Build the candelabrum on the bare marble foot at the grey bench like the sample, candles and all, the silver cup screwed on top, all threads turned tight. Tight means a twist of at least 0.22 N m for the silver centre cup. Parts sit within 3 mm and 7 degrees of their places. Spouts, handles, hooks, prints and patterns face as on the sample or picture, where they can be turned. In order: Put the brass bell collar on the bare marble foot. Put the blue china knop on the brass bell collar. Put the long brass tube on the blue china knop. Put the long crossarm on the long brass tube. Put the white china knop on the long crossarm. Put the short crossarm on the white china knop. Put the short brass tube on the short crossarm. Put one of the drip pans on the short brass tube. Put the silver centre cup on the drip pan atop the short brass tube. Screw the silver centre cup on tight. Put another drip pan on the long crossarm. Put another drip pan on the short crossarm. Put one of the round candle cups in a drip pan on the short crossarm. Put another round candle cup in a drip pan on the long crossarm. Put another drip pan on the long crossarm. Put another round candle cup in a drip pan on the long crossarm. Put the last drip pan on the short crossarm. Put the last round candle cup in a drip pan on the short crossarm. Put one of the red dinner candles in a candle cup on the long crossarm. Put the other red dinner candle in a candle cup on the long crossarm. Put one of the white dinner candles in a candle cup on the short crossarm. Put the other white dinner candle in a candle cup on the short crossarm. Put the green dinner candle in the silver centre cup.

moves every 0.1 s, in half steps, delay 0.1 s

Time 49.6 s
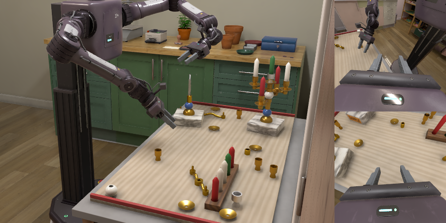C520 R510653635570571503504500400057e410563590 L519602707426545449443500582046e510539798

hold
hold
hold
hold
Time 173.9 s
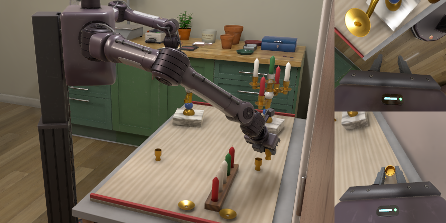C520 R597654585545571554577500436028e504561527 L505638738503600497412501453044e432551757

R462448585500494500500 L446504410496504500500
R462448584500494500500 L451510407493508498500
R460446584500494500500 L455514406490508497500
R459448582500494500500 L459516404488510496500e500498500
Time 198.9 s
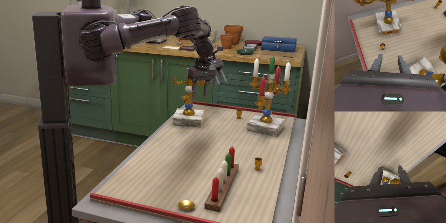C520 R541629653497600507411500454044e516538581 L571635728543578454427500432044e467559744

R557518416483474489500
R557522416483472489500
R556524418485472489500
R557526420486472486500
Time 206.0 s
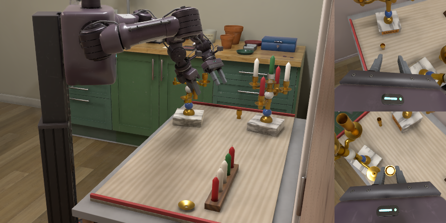C520 R531626670541587528557500418028e515540584 L571635728543578454427500432044e468559744

R466492539502490499500
R480498521500496500500
R490500506
R496498500
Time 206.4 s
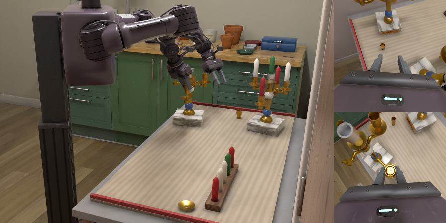C520 R525625678539587530562500421028e514540589 L571635728543578454427500432044e468559744

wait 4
R499498496
hold
hold
R499506496
R497514497
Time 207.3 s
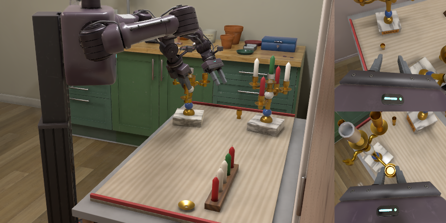C520 R525625678539587531562500421028e514540589 L571635728543578454427500432044e468559744

R497522497
R497524499
R497520499
R499514496
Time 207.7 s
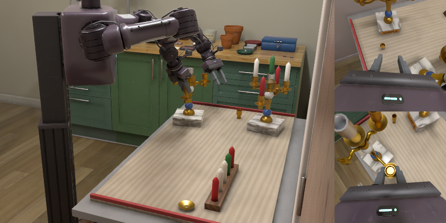C520 R525630678539587530562500421028e515543590 L571635728543578454427500432044e468559744

R499506496
hold
hold
R497500497500500500513
hold
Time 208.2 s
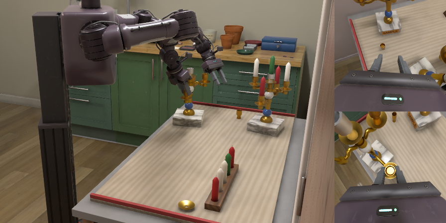C520 R525632678539587531562500421028e515544590 L571635728543578454427500432044e468559744

hold
hold
R499498498
hold
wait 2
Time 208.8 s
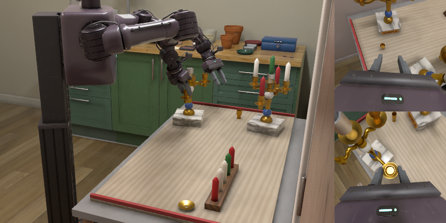C520 R525632678539587530562500421041e515544590 L571635728543578454427500432044e468559744

R491492493
R484484487
R477474479
R471470469502500499529
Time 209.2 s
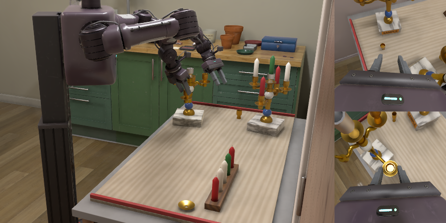C520 R522629676539587530562500421041e515542588 L571635728543578454427500432044e468559744

R477474451503508497500
R487484434504516494500
R502494418504522494500e504486455
R517500405505526492500
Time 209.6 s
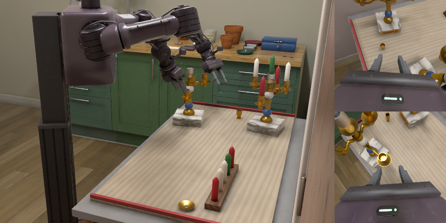C520 R520625660547584528551500414069e516538580 L571635728543578454427500432044e468559744

R533506408505526490500
R546512414505528490500
R554518419505528490500
R558522422504528488500
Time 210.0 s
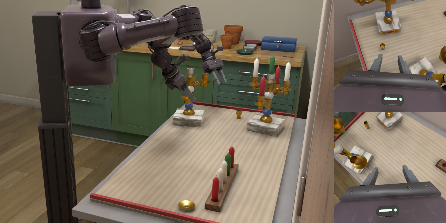C520 R531629641558579520532501405070e516539568 L571635728543578454427500432044e468559744

R558524424504530488500
R556526424501530487500e501514474
R550526431500526489500e501512485
R539524446501522491500
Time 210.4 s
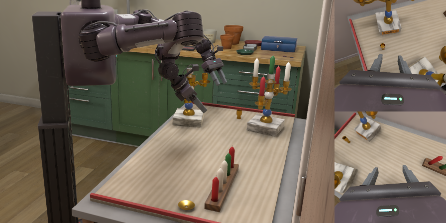C520 R542634627567574509514500401070e516542562 L571635728543578454427500432044e468559744

R526520462502516493500
R513514478500508496500
R505506490
hold
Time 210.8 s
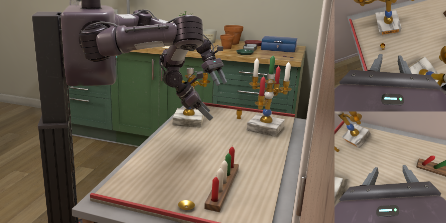C520 R546637622570571504506500400070e517545560 L571635728543578454427500432044e468559744

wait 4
R496498500
hold
hold
hold
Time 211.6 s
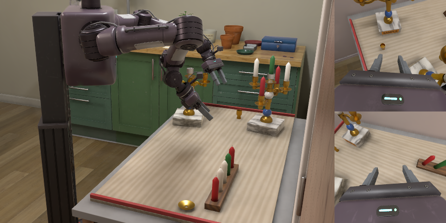C520 R546637622570571504506500400070e517545561 L571635728543578454427500432044e468559744

B500502498
B499510494
B497521487
B496532481
B495541476
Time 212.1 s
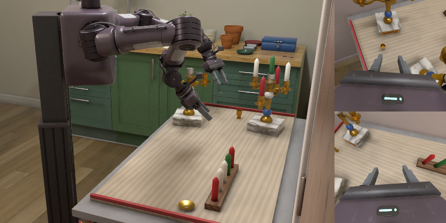C520 R544638623570571503503501400070e512545565 L573635728541578453425500434044e470559750

B495548472
B495552468
B495554467
B494554467
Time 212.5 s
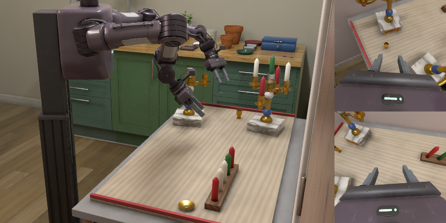C520 R538637634570571496494500400070e501545578 L576635736537578449419500441044e476559766

B494552468
B495548470
B496542474
B497533480
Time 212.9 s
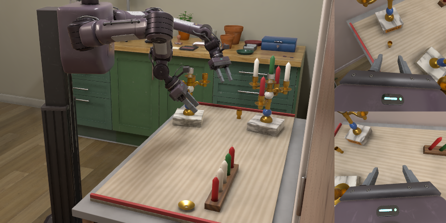C520 R533637645569571489485500401070e491545591 L580635743532578446414500449044e483559781

B497523486
B498513492
hold
hold
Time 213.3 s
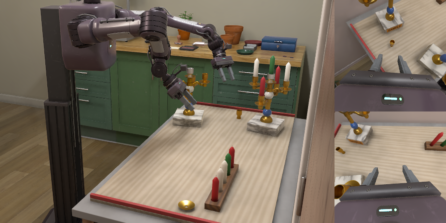C520 R531637649569571487481500402070e488545596 L583635745530578445412500452044e486559786

hold
hold
hold
hold
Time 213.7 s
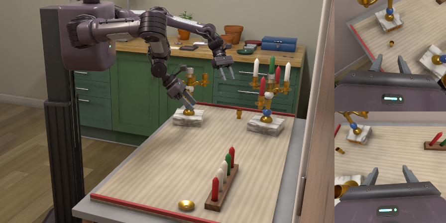C520 R531637648569571487481500402070e488545596 L583635744530578445412500452044e486559786

hold
hold
hold
hold
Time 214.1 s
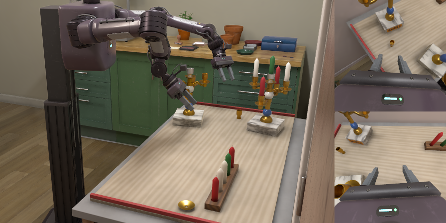C520 R531637648569571487481500402070e488545596 L582635745530578445412500452044e486559786

R487496499 L499488496502496499500
R476496494 L502478493503492501500
R466498474 L510470481505486502500
R461504449500502500500 L520470464508482503500
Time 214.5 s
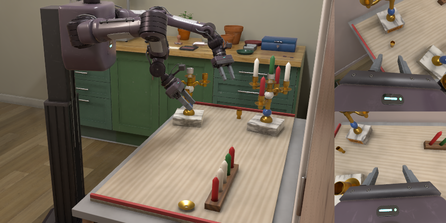C520 R527637646569571487481500402070e487545594 L584631743533579448415500447044e486557786

R470514422500510500500 L529490448508478505500
R479522403499522498500 L532520438507472508500
R490524397499528498500e474510454 L530552439507468508500
R497524398499530498500e470506456 L525572443507466506500
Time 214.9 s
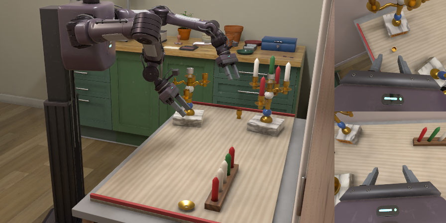C520 R522641630568571479470500404070e481547583 L590633732537583458426500433044e493559777

R501522397499532498500e471506458 L518584448506466504500
R501522397499534498500e465520454 L512586453503466503500
R501520397499534498500e459530449 L506580461503468503500
R501520397499532498500e452534448 L504568471503474501500
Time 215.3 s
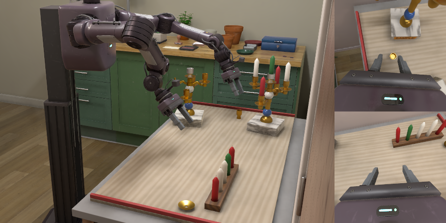C520 R523646607561570463448500415070e473550572 L594652721542586472445499416044e498569765

R498520396500532500500e451528452 L502548482502484499500
R496520396500534500500e454530460 L498528494500492500500
R497518398499534498500e462526468 L496512500500496500500
R495520399498534501500e472520479
